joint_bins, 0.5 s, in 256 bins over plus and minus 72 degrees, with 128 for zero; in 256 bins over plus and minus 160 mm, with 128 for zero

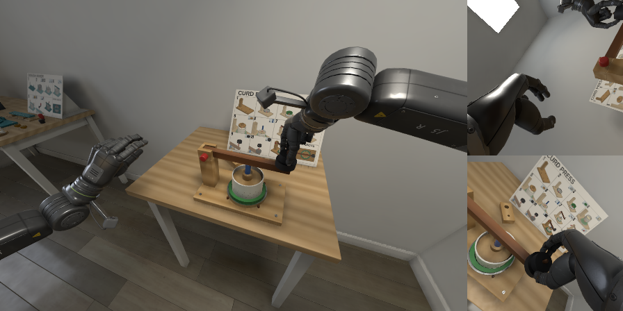R joints 124 39 -87 108 -102 90 -107, 521 -128 205, 0 2 -100, 100 -8 0, 36, tips 15 20 124, 24 72 126, 6 71 125, -10 43 56, -22 42 51. L joints 65 82 -70 110 -116 -45 159, 548 293 203, 94 -33 1, 19 51 -84, 38, tips 14 -20 124, 24 -73 125, 6 -73 125, -10 -40 66, -22 -39 60. Torso joints 174. Base. Head 2 26. Camera 175 5 450, 81 3 -59, 4 -100 -1

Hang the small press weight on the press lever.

130 127 129 126 130 129 126 152 128 120 128 128 137 128 128 137 128 128 127 131 127 128 131 128 128 128 128 128 128 128 101 128 128 128 128 128 128 128 128 128 128 128 128 128 128 128 128 128 128 128 128 128
